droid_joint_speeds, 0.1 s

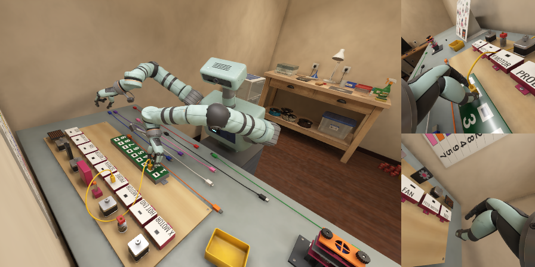R joints 152 96 -116 115 -154 105 -148, 579 -414 181, 9 -42 -90, 87 -40 28, 18, tips 13 18 105, 13 61 106, 6 37 62. L joints 140 13 -105 71 -126 130 -52, 572 -42 52, 37 2 -93, 2 -100 -1, 6, tips 15 -26 105, 13 -51 106, 5 -38 53. Torso joints 87. Base. Camera 899 441 565, -68 -53 -51, -66 74 12

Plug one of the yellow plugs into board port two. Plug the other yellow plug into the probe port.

[-0.01, 0.00, 0.00, -0.01, 0.00, -0.01, 0.00, 0.78, 0.000, 0.000, 0.000, 0.000, 0.000, 0.000, 0.000, 0.000, 0.000, 0.00, 0.00, 0.00, -0.01, 0.00, 0.00, -0.01, 0.91, 0.000, 0.018, 0.001, 0.000, -0.016, 0.001, 0.001, -0.004, -0.010, 0.000, 0.000, 0.000, 0.00]
